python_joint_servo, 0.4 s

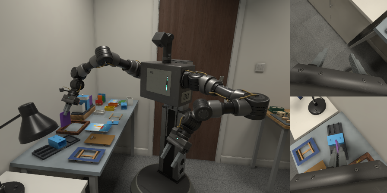R joints 113 -11 130 99 59 -17 -11, 646 -350 945, 55 15 -82, 26 -97 0, 3. L joints 70 74 -80 128 -54 -29 -63, 490 376 886, 55 -15 -82, -27 -96 0, 67. Torso joints 700. Base. Camera 1102 795 1397, -70 -66 -28, -69 72 3
right.servo_j([1.976, -0.187, 2.260, 1.724, 1.031, -0.288, -0.187])
right.gripper.move(0.003)
left.servo_j([1.223, 1.290, -1.404, 2.228, -0.946, -0.510, -1.107])
left.gripper.move(0.067)
torso.move(0.700)
base.move(0.000, 0.000, 0.000)

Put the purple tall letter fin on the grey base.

right.servo_j([1.868, -0.171, 2.241, 1.290, 0.939, -0.159, 0.167])
right.gripper.move(0.000)
left.servo_j([1.222, 1.291, -1.404, 2.226, -0.944, -0.508, -1.110])
